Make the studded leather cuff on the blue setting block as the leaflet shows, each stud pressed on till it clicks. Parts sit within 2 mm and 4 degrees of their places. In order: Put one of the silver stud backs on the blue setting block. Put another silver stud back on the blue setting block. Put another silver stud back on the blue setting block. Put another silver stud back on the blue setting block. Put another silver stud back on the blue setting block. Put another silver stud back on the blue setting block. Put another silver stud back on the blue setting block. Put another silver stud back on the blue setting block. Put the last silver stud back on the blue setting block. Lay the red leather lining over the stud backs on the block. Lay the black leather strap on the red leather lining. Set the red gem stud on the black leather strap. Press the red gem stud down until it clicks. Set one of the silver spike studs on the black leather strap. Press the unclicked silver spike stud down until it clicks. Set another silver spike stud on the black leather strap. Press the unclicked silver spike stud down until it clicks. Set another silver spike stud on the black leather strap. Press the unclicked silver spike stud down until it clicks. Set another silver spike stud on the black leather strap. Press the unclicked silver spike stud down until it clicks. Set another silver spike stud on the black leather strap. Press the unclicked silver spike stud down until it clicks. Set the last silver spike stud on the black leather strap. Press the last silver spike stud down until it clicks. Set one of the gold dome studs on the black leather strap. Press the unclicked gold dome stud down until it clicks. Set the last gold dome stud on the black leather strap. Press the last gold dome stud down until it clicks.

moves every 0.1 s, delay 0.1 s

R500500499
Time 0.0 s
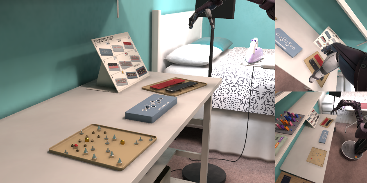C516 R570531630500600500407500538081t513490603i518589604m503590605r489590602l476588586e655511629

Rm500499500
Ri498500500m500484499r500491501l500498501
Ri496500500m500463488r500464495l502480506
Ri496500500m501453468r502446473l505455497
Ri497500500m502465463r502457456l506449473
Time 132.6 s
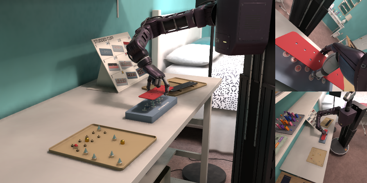C516 R519594588498600496589500455064t512502605i520578606m505579606r491535549l482534544e516535659

hold
hold
hold
R498504501500500499500
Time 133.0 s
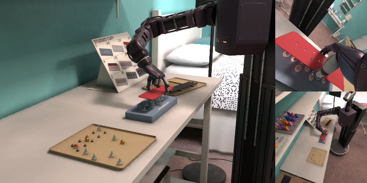C516 R519594588498600496589500455064t513502604i520578606m505579606r491535549l482534544e516535659

R494510504501501497500
R492517506501501495500
R491520506501501495500e500507495
R494518504e499503495
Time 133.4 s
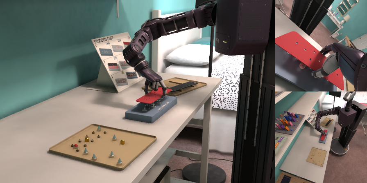C516 R516600590504600497589495454064t513502604i520578606m505579606r491535549l482534544e516538657

R498514501e499500497
Re499500498
R501502499
hold
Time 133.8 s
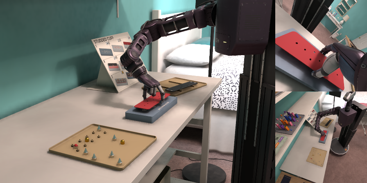C516 R515604591505600497589495454064t513502604i520578606m505579606r491535549l482534544e516538656

hold
R501501499
R501503499
R500504500
R500503500499501500500t501504501i500497500m500498500
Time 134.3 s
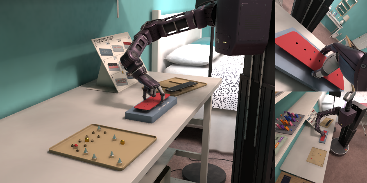C516 R515605591505600497589495454064t513502604i520578606m505579606r491535549l482534544e516539656

R501502500t500501500i500499500m500499500
R502500499500500500500t500499500i500501500m500501500
R501500499t500497500i500504500m500504500
Rt500496500i500502501m500505500
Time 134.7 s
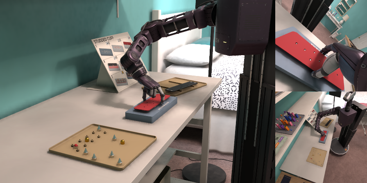C516 R515606591505600496588494453067t513501604i520580606m505580606r491535549l482534544e516539656

Ri500503500
Ri500499500m500501500
hold
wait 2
R501493500
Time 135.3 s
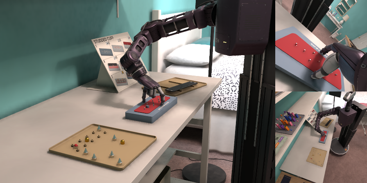C516 R515606591505600496588494453073t512497604i520581606m505584606r491535549l482534544e516539656

R502486501
R506480509500501500500t500498500i500501500r500500502l500500501
R511478520500502500500t500499500m500499500r500498503l500498502
R517482534501503500500i500501500l501498503e514484537
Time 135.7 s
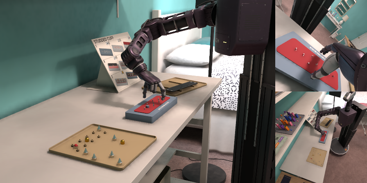C516 R517599595504600496588494452075t512496604i520582606m505584606r491535551l482534545e517536662

R522490544501504500500t500501501i500502500m500501500r500499505l501499505e522485545
R525496549501504500500t500501500i500500499m500500499r500500502l501500502
R526499550501504500500i500501500r500501503l500501502
R526500550501504500500t500505500i500499500m500498500r500501500l500501500
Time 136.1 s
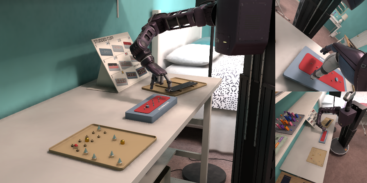C516 R525596612504600497585495448074t512497605i520582606m505583605r491533554l482532549e525531676

R525500549501504500500t500499500i500501500r500500501l500500501
R525500550501504500500t500503501i500497500m500497501
R525500550501504501500t500499500i500500499m500499500
R525500549501504501500t500505500i500499500m500498500l500500499
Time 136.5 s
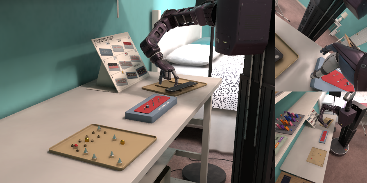C516 R537596635502600498581497442070t513499605i520581606m505581606r491534555l482533550e547525697

R525500549501504500500t500499499m500500499l500501500
R524500549501504500500t500502500i500497500m500498500
R524500549501504500500t500498500i500501500m499500500l500500501
R524500549502504500500t500498500i500500499m500501501
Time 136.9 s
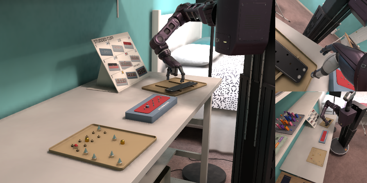C516 R547596656501600498578498437067t513500605i520580606m505579605r491534555l482533550e568517705

R524501548502504500500t500498500m500501500e542485507
R522504545501504501500i500499500
R520508539501504501500
R513511526
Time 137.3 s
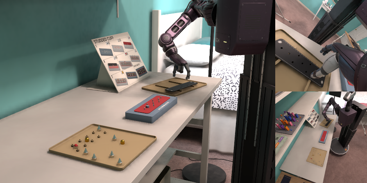C516 R557598675500600499574499433070t512498605i520581605m505580605r491534555l482533550e583511707

R506511513
R501507504
hold
hold
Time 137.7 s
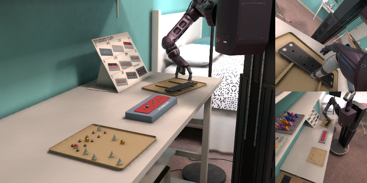C516 R559601679500600500574500432070t512498605i520580605m505580605r491534555l482533550e583511707

hold
hold
hold
R499500498
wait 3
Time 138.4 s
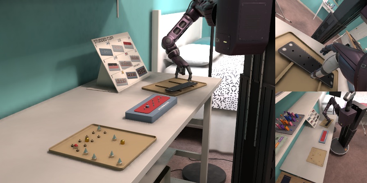C516 R558601679500600500574500432070t512498605i520580605m505580605r491534555l482533550e583511707

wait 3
R499505500499500499500
R498511500499500498500
R498515500499500498500
R498516500499500498500
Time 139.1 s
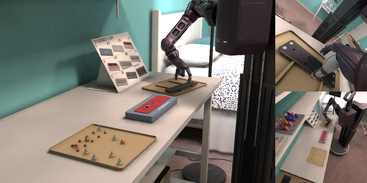C516 R558604679502600499573498432070t512498605i520580605m505580605r491534555l482533550e580512707

R499515499
R500512499
R500509499
R500506499
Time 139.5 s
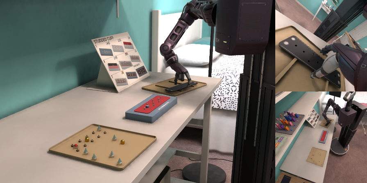C516 R558611679503600498573496432070t512498605i520580605m505580605r491534555l482533550e574515706

R500504499
R500502498
R500501498
R500500499
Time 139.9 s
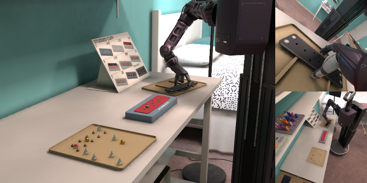C516 R558612679503600498573496432070t512498605i520580605m505580605r491534555l482533550e573516706

hold
Rt500504500i500494500m500494500
Rt500510500i500488500m500488500
Ri500489500m500488500
Rt500509499i500496500m500495500
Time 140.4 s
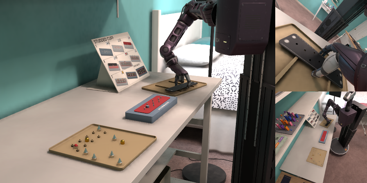C516 R558612679503600498573496432054t512505605i520571605m505571605r491534555l482533550e573516706

Rt500499500m500500499
Rt500504500i500498500m500498499r500500499l501500498
Ri500497500r500500497
Rt500506500i500497500m500496500
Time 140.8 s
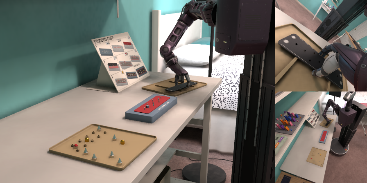C516 R558612679503600498573496432053t512505605i520571605m505571605r491534554l482533549e573516706

Rt501506500i500496500l500500498
Rr500500498l500500498
Rt500507500m500496500r500500498
Rr500500498l501500498
R500497499
R500492499
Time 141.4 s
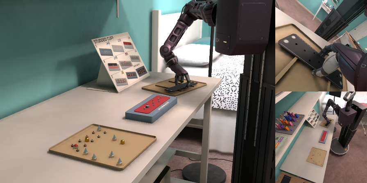C516 R558612679503600498573496432053t513505605i520570606m505570605r492533551l482533546e573516706

R500485499
R500479498501501502500r500501499l500501499
R500478499
R500480499501500502500
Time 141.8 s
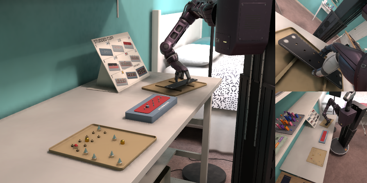C516 R558606679502600498573497432053t513505605i520570606m505570605r492534550l483533545e578513707

R500486499501500501500
hold
hold
hold
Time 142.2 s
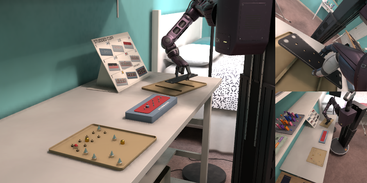C516 R558601679500600500573500432053t513505605i520570606m505570605r492534549l482534545e583510707

hold
hold
hold
R500494499
R500488499
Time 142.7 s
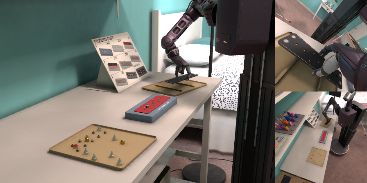C516 R558601679500600499573499432053t513505605i520570606m505570605r492534549l482534545e582510707

R502481497500497501500
R505479496500494501500
R509486494500490500500e503488499
R512494492499486500500e496488499
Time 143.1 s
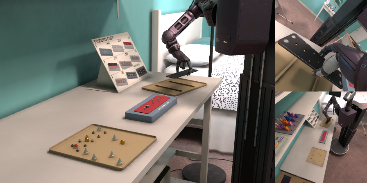C516 R559593678499600499577500436053t513505605i520570606m505570605r492534549l482534545e587508707

R512499491499486501500e495490499
R509500493499489501500e496494499
R505500496e496497499
hold
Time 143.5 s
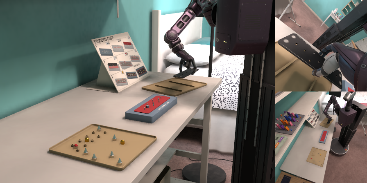C516 R564593675498600498587500451053t513505605i520570606m505570605r492534549l482534545e585503706

R500499499
hold
hold
B502502500
B506507501
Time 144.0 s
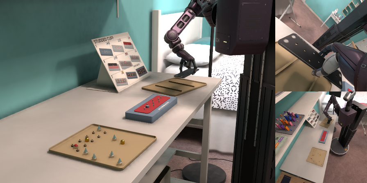C516 R564593675498600498587500451053t513505605i520570606m505570605r492534549l482534545e585503706

B513515502
B520523503
B526530504
B532536505
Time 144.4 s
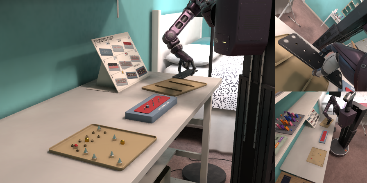C516 R559593666498600498587500451053t513505605i520570606m505570605r492534549l482534545e578503695

B537542505
Rt501507500r500501499 B540546505
B542549506
B544551507
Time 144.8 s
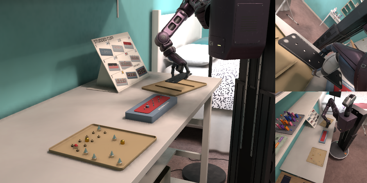C516 R549593647498600498588500452052t513505605i520570606m505570605r492534549l482534545e569503678

B545551507
B544550507
B542548506
B540545506
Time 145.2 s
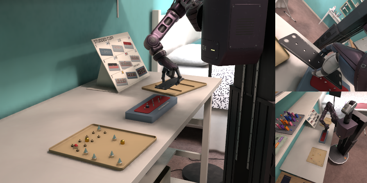C516 R535593619499600498589500454052t513505605i520570606m505570605r492535549l482534545e555503651

B536541505
B530535504
B525529504
B519522503
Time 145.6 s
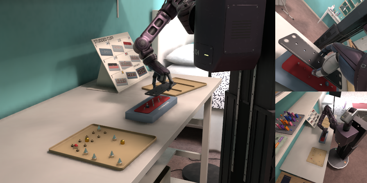C516 R523593594499600498590500456052t513505605i520570606m505570605r492535549l482534545e542503624

B512513502
B505505501
hold
hold
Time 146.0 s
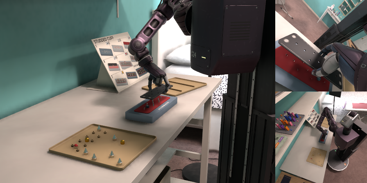C516 R520593588499600498590500456052t513505605i520570606m505570605r492535549l482534545e539503620

hold
hold
hold
hold
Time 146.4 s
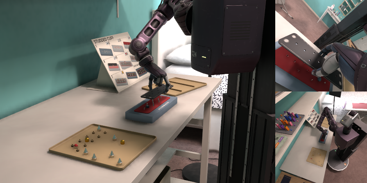C516 R520593588499600498590500456052t513505605i520570606m505570605r492535549l482534545e539503620

hold
hold
hold
hold
R498503500
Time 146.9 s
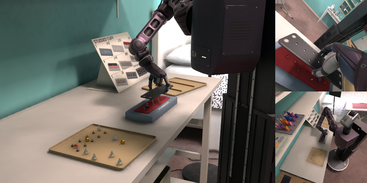C516 R520593588499600498590500456052t513505605i520570606m505570605r492535549l482534545e539503620

R495507501500500499500
R491513503500500498500
R489517504499499497500
R490517503t499507500
